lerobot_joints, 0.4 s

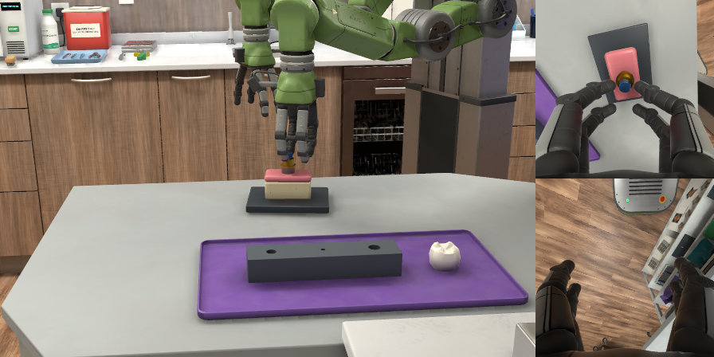R joints -9 -59 95 77 119 149 38, 357 -152 108, 0 0 -100, 0 100 0, 126, tips 18 -74 147, 18 74 147, -18 74 147, -18 -74 147. L joints 5 -28 95 42 54 -140 95, 469 234 103, 0 0 -100, -69 -73 1, 23, tips 18 19 146, 18 -20 146, -18 -19 146, -18 19 146. Torso joints 768. Base. Camera 1073 1292 449, -43 -85 -31, -89 46 -1
{"right_j1.pos": -9.2, "right_j2.pos": -59.0, "right_j3.pos": 95.4, "right_j4.pos": 76.6, "right_j5.pos": 119.0, "right_j6.pos": 149.0, "right_j7.pos": 38.3, "right_grip.pos": 100, "right_thumb_x.pos": 18.4, "right_thumb_y.pos": -73.8, "right_thumb_z.pos": 146.7, "right_index_x.pos": 18.4, "right_index_y.pos": 73.6, "right_index_z.pos": 146.7, "right_middle_x.pos": -18.4, "right_middle_y.pos": 73.6, "right_middle_z.pos": 146.7, "right_ring_x.pos": -18.4, "right_ring_y.pos": -73.6, "right_ring_z.pos": 146.7, "left_j1.pos": 5.4, "left_j2.pos": -27.9, "left_j3.pos": 94.6, "left_j4.pos": 41.9, "left_j5.pos": 54.0, "left_j6.pos": -139.9, "left_j7.pos": 95.0, "left_grip.pos": 18, "left_thumb_x.pos": 18.1, "left_thumb_y.pos": 19.4, "left_thumb_z.pos": 146.2, "left_index_x.pos": 18.4, "left_index_y.pos": -19.9, "left_index_z.pos": 146.5, "left_middle_x.pos": -18.4, "left_middle_y.pos": -19.5, "left_middle_z.pos": 146.4, "left_ring_x.pos": -18.4, "left_ring_y.pos": 19.4, "left_ring_z.pos": 146.3, "t1.pos": 767.6, "forward.pos": 0.0, "left.pos": 0.0, "turn_left.pos": 0.0}

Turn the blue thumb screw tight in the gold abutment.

{"right_j1.pos": -9.2, "right_j2.pos": -58.9, "right_j3.pos": 95.4, "right_j4.pos": 76.5, "right_j5.pos": 119.1, "right_j6.pos": 149.0, "right_j7.pos": 38.3, "right_grip.pos": 100, "right_thumb_x.pos": 18.4, "right_thumb_y.pos": -73.8, "right_thumb_z.pos": 146.7, "right_index_x.pos": 18.4, "right_index_y.pos": 73.6, "right_index_z.pos": 146.7, "right_middle_x.pos": -18.4, "right_middle_y.pos": 73.6, "right_middle_z.pos": 146.7, "right_ring_x.pos": -18.4, "right_ring_y.pos": -73.6, "right_ring_z.pos": 146.7, "left_j1.pos": 4.6, "left_j2.pos": -29.7, "left_j3.pos": 96.2, "left_j4.pos": 41.7, "left_j5.pos": 53.3, "left_j6.pos": -138.8, "left_j7.pos": 118.6, "left_grip.pos": 19, "left_thumb_x.pos": 18.0, "left_thumb_y.pos": 19.3, "left_thumb_z.pos": 146.1, "left_index_x.pos": 18.4, "left_index_y.pos": -20.6, "left_index_z.pos": 146.2, "left_middle_x.pos": -18.4, "left_middle_y.pos": -18.8, "left_middle_z.pos": 146.2, "left_ring_x.pos": -18.4, "left_ring_y.pos": 18.7, "left_ring_z.pos": 146.1, "t1.pos": 767.6, "forward.pos": 0.1, "left.pos": 0.0, "turn_left.pos": 0.0}
